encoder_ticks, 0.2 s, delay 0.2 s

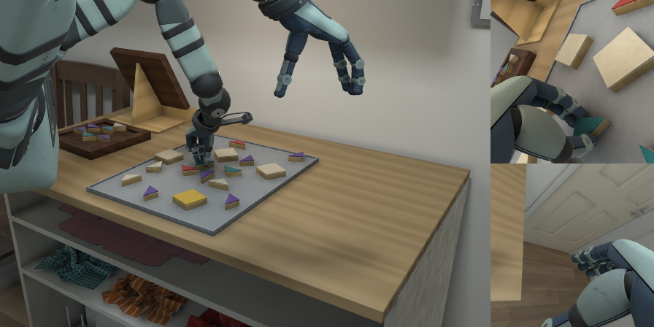R joints 157 46 55 109 72 -16 -31, 481 -252 337, 0 0 -100, 100 0 0, 81, tips 13 -10 103, 18 89 104, 3 90 105, -11 90 102. L joints 125 -12 3 106 34 -29 99, 441 287 29, 0 1 -100, 22 -98 -1, 18, tips 13 -24 104, 20 -54 106, 5 -54 105, -8 -34 54. Torso joints 686. Base. Camera 196 -854 499, 28 88 -38, 96 -30 0
3839,2572,2674,3283,2867,1870,1691,81,13,-10,103,18,89,104,3,90,105,-11,90,102,3471,1914,2077,3257,2437,1714,3177,18,13,-24,104,20,-54,106,5,-54,105,-8,-34,54,686,0,0,2048

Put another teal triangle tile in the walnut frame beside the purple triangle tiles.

3839,2572,2674,3283,2867,1870,1691,81,13,-10,103,18,89,104,3,90,105,-11,90,102,3527,1922,2076,3291,2438,1697,3161,3,13,-30,103,19,-50,105,5,-51,105,-8,-34,51,686,0,0,2048
